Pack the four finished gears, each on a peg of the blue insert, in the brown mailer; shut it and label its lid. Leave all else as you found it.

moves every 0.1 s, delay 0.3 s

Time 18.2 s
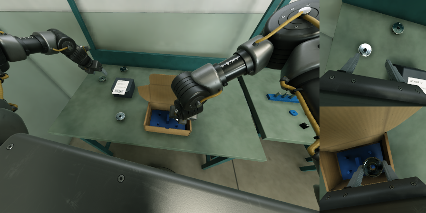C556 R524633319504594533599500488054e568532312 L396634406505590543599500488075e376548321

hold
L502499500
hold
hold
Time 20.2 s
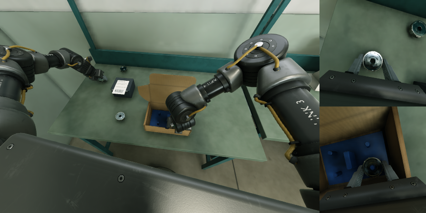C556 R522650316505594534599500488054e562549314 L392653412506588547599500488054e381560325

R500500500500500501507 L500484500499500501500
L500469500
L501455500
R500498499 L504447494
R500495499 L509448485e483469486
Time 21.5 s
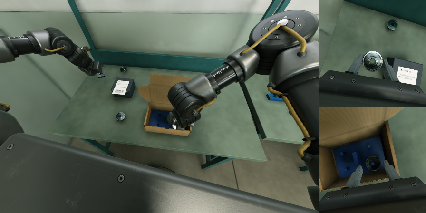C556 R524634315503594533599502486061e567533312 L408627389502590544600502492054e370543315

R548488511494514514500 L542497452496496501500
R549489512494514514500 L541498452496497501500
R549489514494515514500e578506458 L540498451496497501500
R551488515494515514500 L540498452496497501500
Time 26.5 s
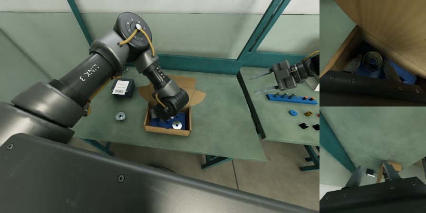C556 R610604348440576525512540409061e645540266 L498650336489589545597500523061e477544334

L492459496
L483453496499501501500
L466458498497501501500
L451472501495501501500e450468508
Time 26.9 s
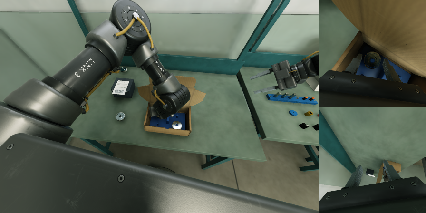C556 R610604348440576525512540409061e644540266 L497643335489588545597500523061e477538333

L441486504495500501500e441481512
L438494506495501502500e435491512
L438498508495501502500e428498511
L439500511495501502500e423500506
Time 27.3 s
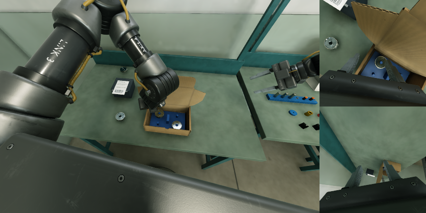C556 R610604348440576525512540409061e644540267 L481628335488590541598503522075e459522336

L441500518
L444500526498500501500
L450500536500500501500
L457500544501500500500e426518485
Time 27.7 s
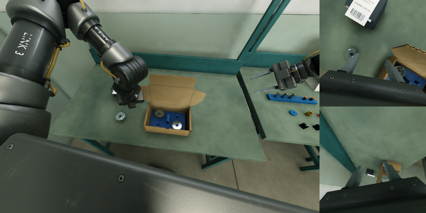C556 R610604348440576525512540409061e644540266 L460628338487592536598506520075e438522338

L465501551503500500500e441522486
L472501556505500499500e452525487
L478502560506500499500e467524491
L482502561507500499500e477523494
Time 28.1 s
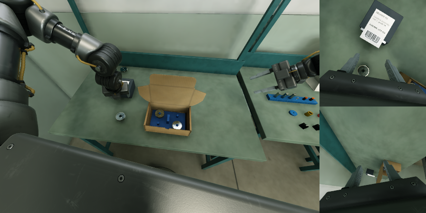C556 R610604348440576525512540409061e645540266 L442628352487592536598506520075e408525335

L484501562507500499500e484522496
L485501562507500499500e491521499
L487502562507500498500e498517502
L488504562507501499500
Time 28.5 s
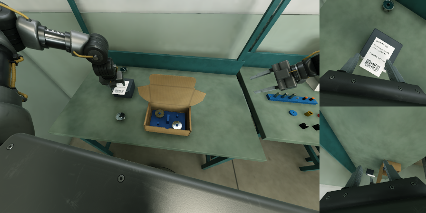C556 R610604348440576525512540409061e645540266 L433629375488590542598504521075e392534330

L490505562506501499500
L493507563505502499500
L496509564505502499500
L499511562505503500500
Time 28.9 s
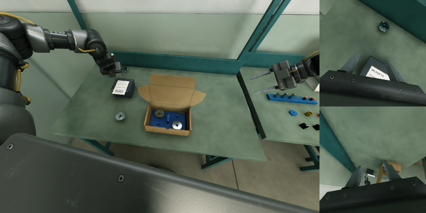C556 R610604348441576525512540409061e645540266 L427630398489586549598501521075e391541331

L501512559504503501500
L504512554503504501500
L505511545503504501500
L506510535
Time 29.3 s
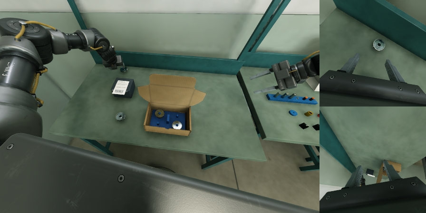C556 R610604348441576525512540409061e645540266 L424634425491584554598499518075e404550337

L506506520
L506503509501501500500
hold
hold
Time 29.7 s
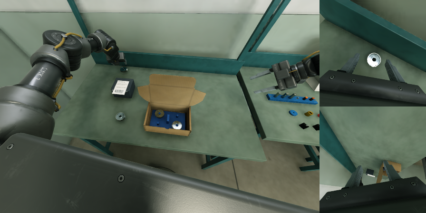C556 R610604348440576525512540409061e644540266 L424638438492582556599500515075e420560341

hold
hold
hold
hold
L500499499
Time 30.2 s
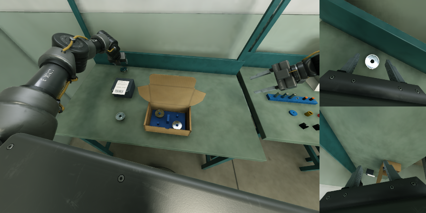C556 R610604348440576525512540409061e645540266 L425638439492582557599500514075e421560342

L500499499
hold
L501500500
hold
hold
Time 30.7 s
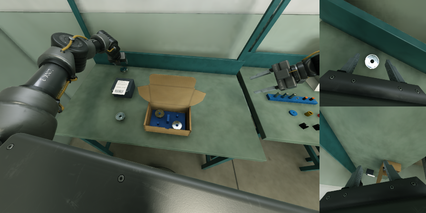C556 R610604348440576525512540409061e645540266 L425638439492582557599500514075e421560342

L501509500
L502519501
L502528502
L502528502
L501526501
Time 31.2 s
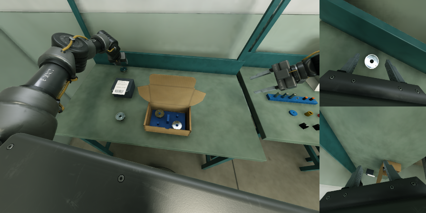C556 R610604348440576525512540409061e645540266 L425640439492582557599500514075e423563342

L501522500500500500469
L500514500
L500507499
hold
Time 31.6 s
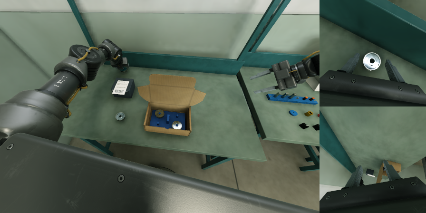C556 R610604348440576525512540409061e644540266 L426649439492582556599500514075e429571341

hold
L500501500
hold
hold
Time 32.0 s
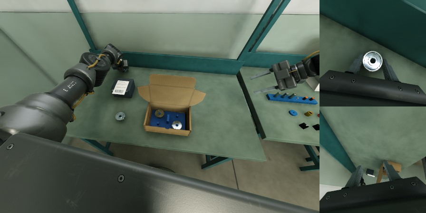C556 R610604348440576525512540409061e644540266 L426653440492582557599500514054e433576340

R500500500
hold
hold
L500493501501500500500e493493502
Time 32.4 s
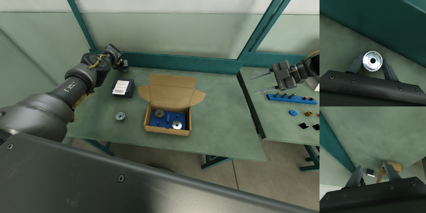C556 R610604348440576525512540409061e645540266 L426653440492582556599500514054e434577340

L500485500e482486503
L499470501e469473505
L499454499
L496448493500502500500
L491452483500504500500e439465490
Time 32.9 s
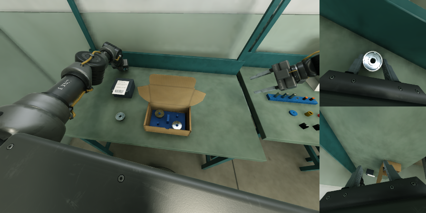C556 R610605348440576525512539409061e644540266 L426650439492582557599500514054e431575340

L489466469500507500500
L495481455500510499500
L505493444498513499500
L515499437497514499500
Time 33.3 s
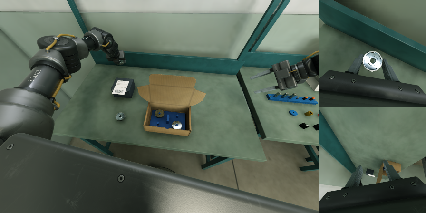C556 R610604348440576525512540409061e644540266 L424632436493582557599501511054e413560340

L522498437496514500500
L524499437496513500500
L524499438495513500500
L523500437495513499500
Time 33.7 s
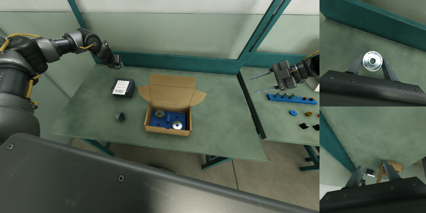C556 R610604348440576525512540409061e645540266 L427629415503583556600500495054e390556330

L522500437496513499500
L523500436496513499500e483497487
L523500436495513500500e489495491
L523500437495513500500e493495493
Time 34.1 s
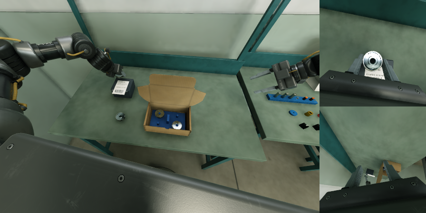C556 R610604348440576525512539409061e645540266 L435628392512585551597500478054e379555323

L524500437495513500500e495498497
L526501437496513500500e501498501
L529500439496513499500e508497507
Re500499500 L534501443497512499500e518497515
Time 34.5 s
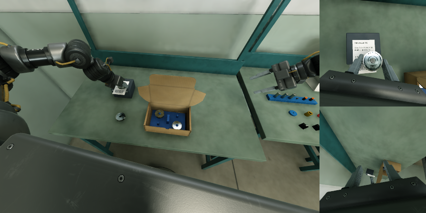C556 R610604348440576525512540409061e645540266 L444628369520587545592498462054e373553319

L540502448497511499500e531493525
L548501454498509500500
L552504461499507500500
L557503471501506499500
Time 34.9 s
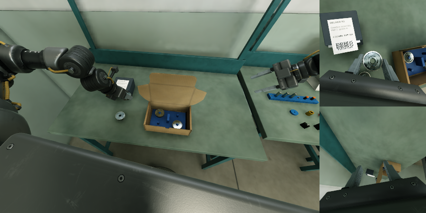C556 R610603348440576525512539409061e645540266 L455627347527588538585496447054e376552321

L561504479503504499500e590488534
L562505487504502498500e598484528
L563504493505501498500e595486517
L562506497504500499500e586490506
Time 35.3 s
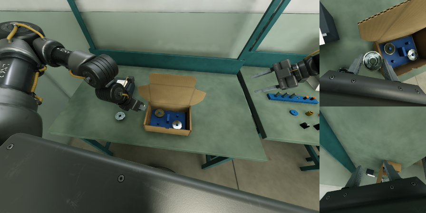C556 R610604348440576525512539409061e645539266 L478629332532588535579496439054e407549338

L563502502505499498500e578492499
L560504503505499498500e570499495
L555504502505499498500e561503492
L544502501504499499500e548496490
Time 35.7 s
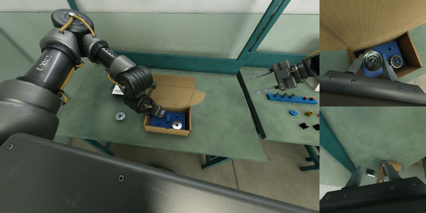C556 R610604348440576525512540409061e644540266 L499631331533586540579498439054e434545343

L531501501e534492491
L515500501e519491494
hold
hold
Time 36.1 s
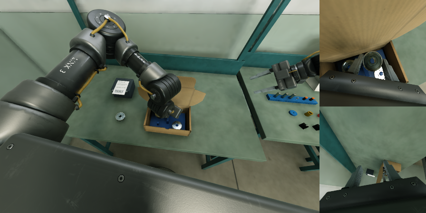C556 R610605348440576525512540409061e644540266 L521633332534582545580500440054e461544339

hold
hold
hold
hold
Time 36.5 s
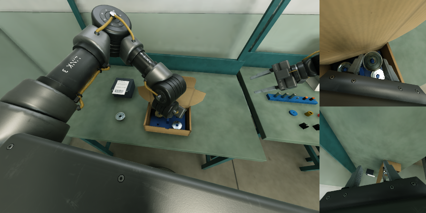C556 R610604348440576525512540409061e645540266 L522633332534582546580500440054e464542339

L500499500
L501502500
L505511501501500499500
L508520501
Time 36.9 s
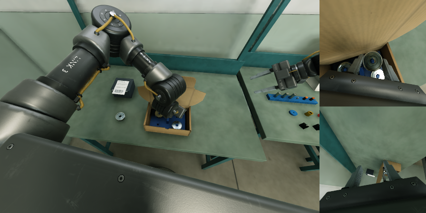C556 R610604348440576525512540409061e644540266 L522633332534582546580500440054e463542339

L506525500
L503523500
L500518500
L499512500
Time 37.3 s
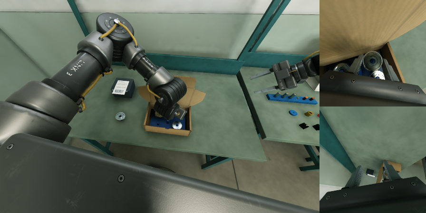C556 R610604348440576525512540409061e645540266 L524638333534582546580500440054e464547339

L499510499
L500510500
L500515500
L500515500
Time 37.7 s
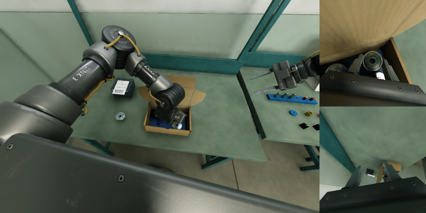C556 R610604348440576525512540409061e645540266 L524645333535582546580500440054e464554339

L499509500
hold
hold
L500500499499500500510
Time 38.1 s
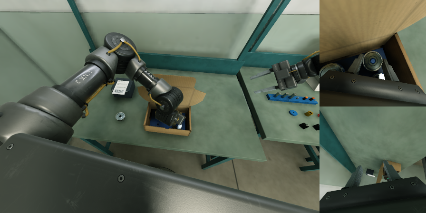C556 R610604348440576525512540409061e644540266 L524650333535582546580500440054e463559339

L500501499499500500507
L500500499
hold
L500496500
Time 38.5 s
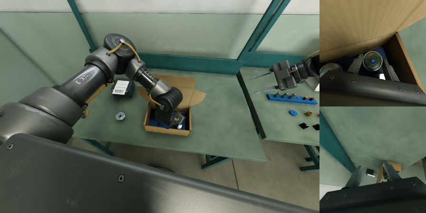C556 R610604348440576525512540409061e644540266 L524650333535582546580500440062e463560339

L500492500
L499483499
L498473497500500500514e506473500
L495461495499499500500e505460498
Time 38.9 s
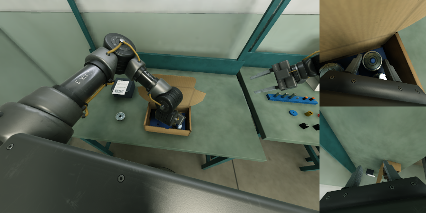C556 R610604348440576525512540409061e644540266 L524650332535582546580500440061e463559339

L490453494498498501500
L480450494496497502500
L469453496493495503500
L458460499491493504500
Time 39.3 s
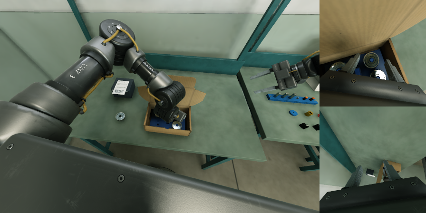C556 R610604348440576525512540409061e644540266 L523639331535582545580499440075e464550339

L450466500489491505500
L446472501488491505500
L444476501487490505500e439472496
L443486502487489506500
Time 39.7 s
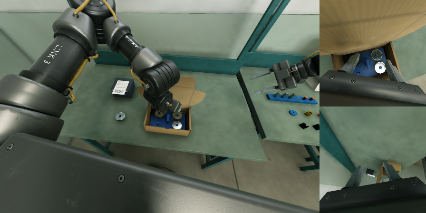C556 R610604348440576525512540409061e644540266 L511621330528587540584497446075e456532339

L441497504486488506500
L441510506486488506500
L442519507487488506500
L445526505489490505500e451519494
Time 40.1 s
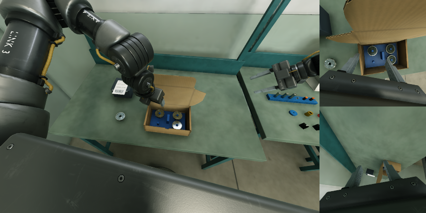C556 R610604348440576525512540409061e645540266 L490614330518594528591495459075e434521338

L447529503490491505500e454522493
L449531500491492504500
L451532498492492504500
L452533497493493503500
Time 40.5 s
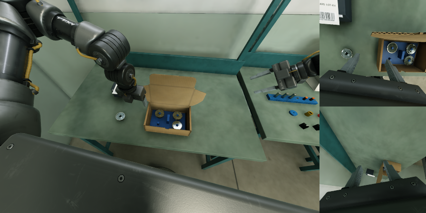C556 R610604348440576525512540409061e645540266 L468621332508599514596496473075e412527336

L456531497494494503500
L464525498495495502500
L474518498497496502500
L486510499498498501500
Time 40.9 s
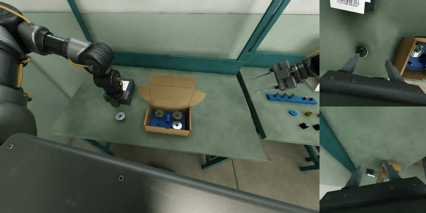C556 R610604348440576525512540409061e645540266 L449634332503600504599498483075e395537332

L495504499
L500500500
hold
hold
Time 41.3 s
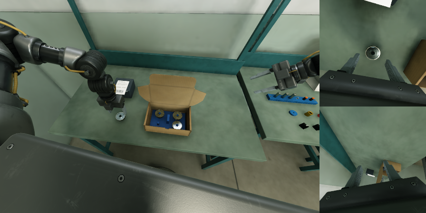C556 R610604348440576525512540409061e645540266 L441640331501600500599499488075e386543329

L500509501
L500518501501500501500e507508505
L500526501
L500527502
L499525501
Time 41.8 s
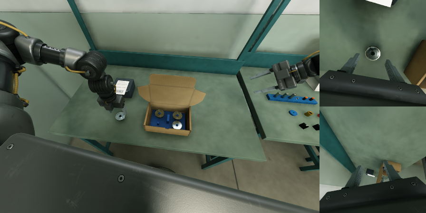C556 R610604348440576525512540409061e645540266 L440643331500600500599500488075e387545329

L499521500500499500469
L499513499
L500506500
hold
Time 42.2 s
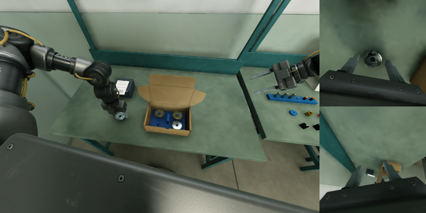C556 R610604348440576525512540409061e644540266 L440652332500600500599500488075e389550330

hold
hold
hold
hold
L501492500500501500500
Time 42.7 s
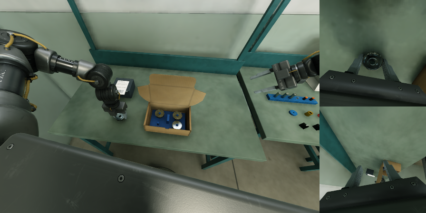C556 R610604348440576525512540409061e645540266 L440654332500600500599500488055e389552331

L501481500500501499500
L502464500
L504453498500499500500
L515450494500496500500e511464502
L528457489500492500500e525466509
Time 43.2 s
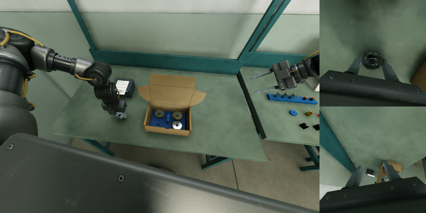C556 R610604348440576525512539409061e645540266 L440650332500600500599500487055e389551330

L543472485500489500500
L552486483500486500500
L556495482499485500500
L557497483499485500500
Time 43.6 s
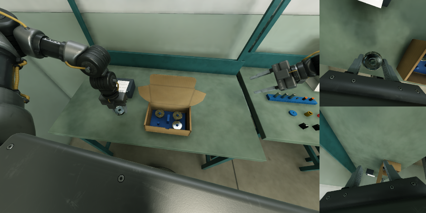C556 R610604348441576525512540409061e645540266 L448633329501600501600499494055e391539331

L557498485499486500500e567495514
L557499488499486500500e565496509
L556503491500485500500e561501506
L553507494500485500500e556508503
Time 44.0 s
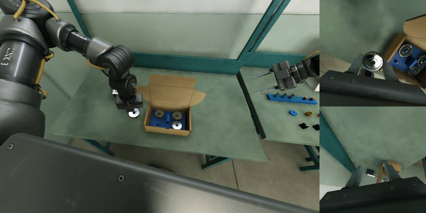C556 R610604348440576525512539409061e645540266 L469631323500600500599500514055e414535339

L543508497501487499500e545509500
L532507498501490499500e532507499
L517503499
L506501499
